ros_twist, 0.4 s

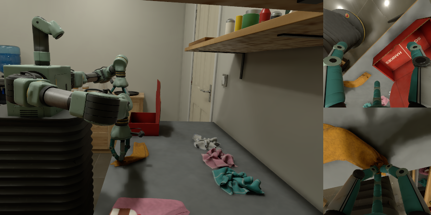R 387 -129 30, 0 0 -100, -72 -70 0, 3, tips 0 -2 147, 9 10 145, -11 8 147. L 338 331 199, 0 0 -100, 26 97 0, 142, tips 0 82 147, 71 -41 147, -71 -41 147. Base. Camera 474 -1041 443, 9 98 -20, 100 -8 4

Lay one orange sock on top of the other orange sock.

right_twist: {linear: {x: 0.000, y: 0.000, z: 0.000}, angular: {x: 0.00, y: 0.00, z: 0.00}}
right_gripper: {position: 0.000}
right_thumb: {thumb_x: 0.000, thumb_y: -0.091, thumb_z: 0.037}
right_index: {index_x: 0.071, index_y: 0.040, index_z: 0.040}
right_middle: {middle_x: -0.075, middle_y: 0.045, middle_z: 0.046}
left_twist: {linear: {x: 0.000, y: 0.000, z: 0.000}, angular: {x: 0.00, y: 0.00, z: 0.00}}
left_gripper: {position: 0.142}
left_thumb: {thumb_x: 0.000, thumb_y: 0.000, thumb_z: 0.000}
left_index: {index_x: 0.000, index_y: 0.000, index_z: 0.000}
left_middle: {middle_x: 0.000, middle_y: 0.000, middle_z: 0.000}
cmd_vel: {linear: {x: 0.000, y: 0.000}, angular: {z: 0.000}}
